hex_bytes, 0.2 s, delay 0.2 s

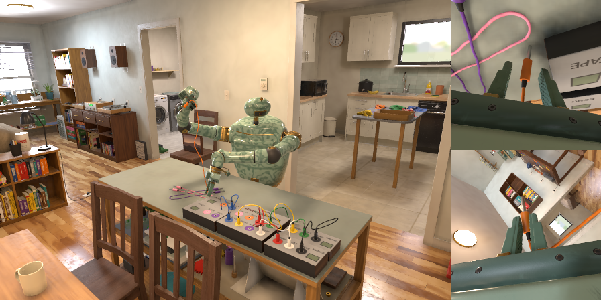R -208 215 1567, -3 16 -99, 59 80 11, 13. L -116 708 1574, -34 92 -21, 28 -12 -95, 42. Base. Camera 758, -1 28 96, 100 3 0

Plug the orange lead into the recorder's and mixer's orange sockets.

800800800800800800FEF8007F87FD802805801FFF800800800
